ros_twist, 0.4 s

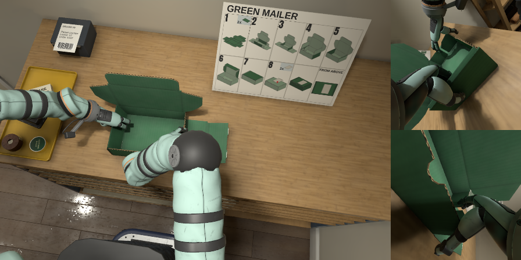R 475 -118 40, 6 -50 -86, 99 -7 11, 81, tips 13 -15 100, 19 96 100, 1 97 101. L 527 97 35, 14 1 -99, -6 100 0, 17, tips 13 -27 103, 18 -56 105, 3 -56 105. Base. Camera 214 -200 950, 34 5 -94, 14 -99 0

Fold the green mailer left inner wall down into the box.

right_twist: {linear: {x: 0.000, y: 0.000, z: 0.000}, angular: {x: 0.00, y: 0.00, z: 0.00}}
right_gripper: {position: 0.081}
right_thumb: {thumb_x: 0.000, thumb_y: 0.000, thumb_z: 0.000}
right_index: {index_x: 0.000, index_y: 0.002, index_z: 0.000}
right_middle: {middle_x: 0.001, middle_y: -0.002, middle_z: 0.001}
left_twist: {linear: {x: 0.000, y: 0.000, z: 0.000}, angular: {x: 0.00, y: 0.00, z: 0.00}}
left_gripper: {position: 0.000}
left_thumb: {thumb_x: 0.002, thumb_y: -0.009, thumb_z: -0.005}
left_index: {index_x: -0.002, index_y: 0.009, index_z: -0.005}
left_middle: {middle_x: 0.002, middle_y: 0.006, middle_z: -0.003}
cmd_vel: {linear: {x: 0.000, y: 0.000}, angular: {z: 0.000}}
